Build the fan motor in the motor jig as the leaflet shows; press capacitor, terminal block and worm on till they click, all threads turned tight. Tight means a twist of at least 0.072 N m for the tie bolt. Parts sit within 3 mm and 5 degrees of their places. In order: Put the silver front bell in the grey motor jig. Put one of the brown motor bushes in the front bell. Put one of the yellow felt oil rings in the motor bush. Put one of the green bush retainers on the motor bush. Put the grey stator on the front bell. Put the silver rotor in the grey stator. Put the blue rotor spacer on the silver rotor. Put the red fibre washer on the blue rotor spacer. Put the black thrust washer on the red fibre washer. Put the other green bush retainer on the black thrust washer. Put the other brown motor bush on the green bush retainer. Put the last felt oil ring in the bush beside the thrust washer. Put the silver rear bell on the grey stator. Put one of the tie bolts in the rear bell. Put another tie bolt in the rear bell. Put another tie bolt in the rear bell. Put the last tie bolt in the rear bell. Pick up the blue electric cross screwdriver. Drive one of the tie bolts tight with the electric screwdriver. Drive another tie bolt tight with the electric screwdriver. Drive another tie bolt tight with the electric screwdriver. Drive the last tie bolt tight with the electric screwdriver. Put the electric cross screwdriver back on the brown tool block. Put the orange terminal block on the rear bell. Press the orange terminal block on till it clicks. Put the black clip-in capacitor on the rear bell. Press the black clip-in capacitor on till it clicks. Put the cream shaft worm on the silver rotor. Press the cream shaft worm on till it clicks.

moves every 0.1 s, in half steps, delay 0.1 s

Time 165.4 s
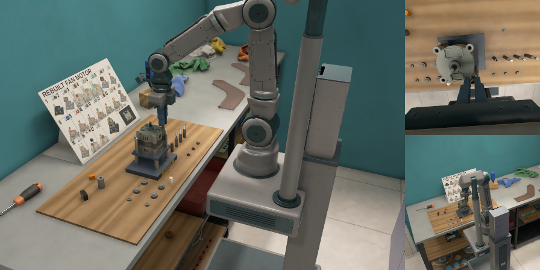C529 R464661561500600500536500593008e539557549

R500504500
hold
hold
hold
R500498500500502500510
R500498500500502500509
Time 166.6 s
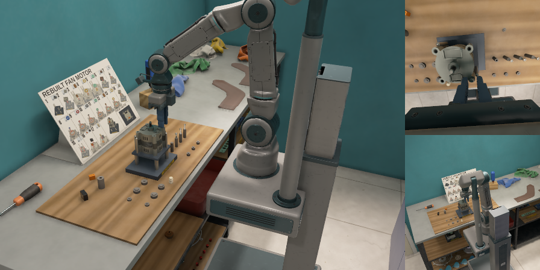C529 R464659562500600500536500593017e540557549

R516498550500500500503
R521524564
R523548569
R523564569
R522570567500500500503
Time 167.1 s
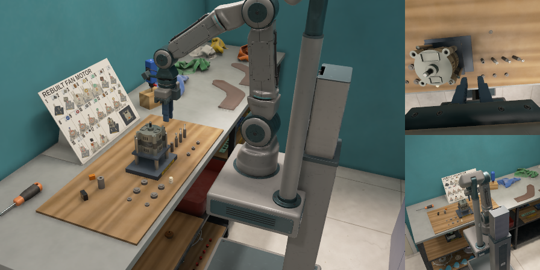C529 R468662574500600500536500593020e539557551

R524574566
R521566561
R517552547
R511532530
R505516515
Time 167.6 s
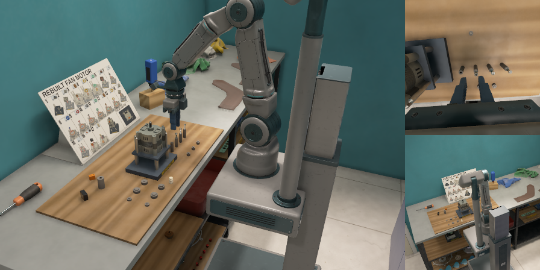C529 R473679590500600499536501593023e529559559

hold
hold
hold
R498514496
R497526495
R497528495
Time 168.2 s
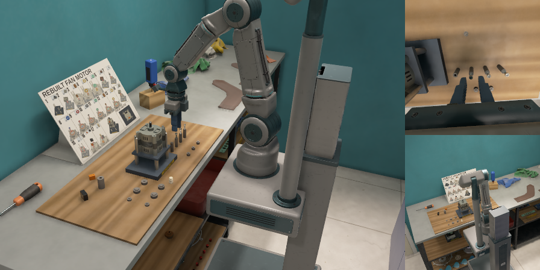C529 R474681591500600500536500593023e527560560

R499516498
R500506500
hold
hold
R500500500500500500477
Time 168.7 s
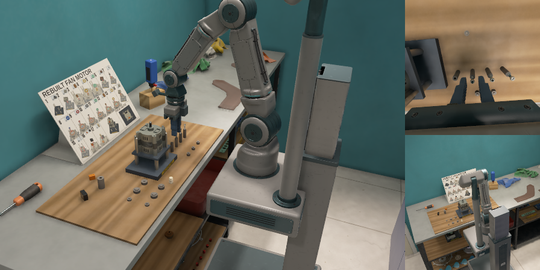C529 R474685591500600500536500593023e524561562

hold
hold
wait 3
R500474500
R500448500
R498426496
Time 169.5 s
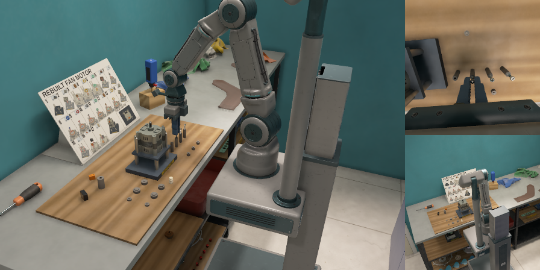C529 R474684591500600500536500593008e525561561

R492424493
R477424480
R461426466
R449426452
R441422445
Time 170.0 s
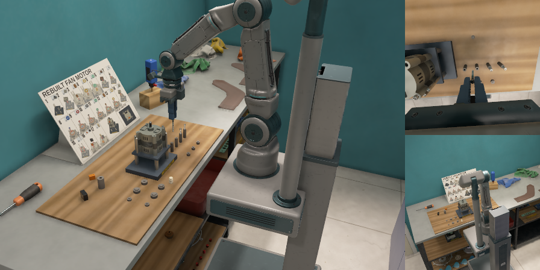C529 R470665587500600500536500593008e535558554

R440420443
R440422443
R442432446
R449446452
R460478464
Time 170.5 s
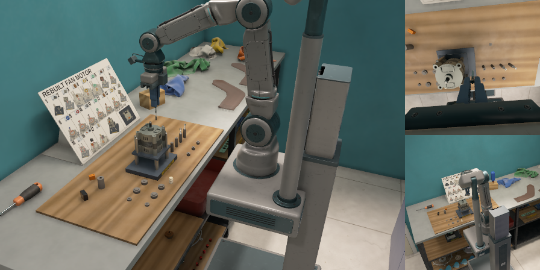C529 R455646573500600500536500593008e535558552

R474504475500500500500
R487512488
R496506496
hold
hold
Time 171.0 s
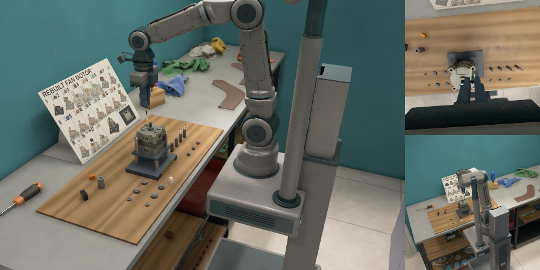C529 R449644567500600500536500593008e531558552

hold
R500512500
R502522499
R500526500
R500522500
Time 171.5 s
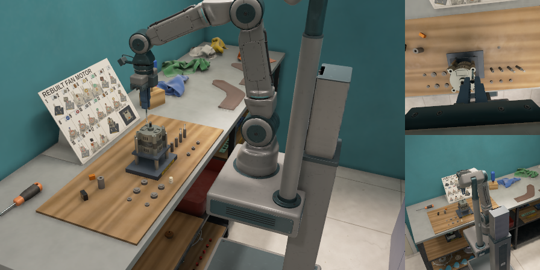C529 R449647567500600500536500593008e531558552

R500524500
R500530500
R500536500
R500538500
R501538502
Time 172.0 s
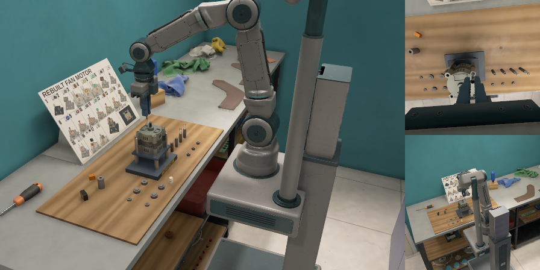C529 R449654567500600500536500593008e528559553

R503536501
R500528500
R500518500
R500508500
hold
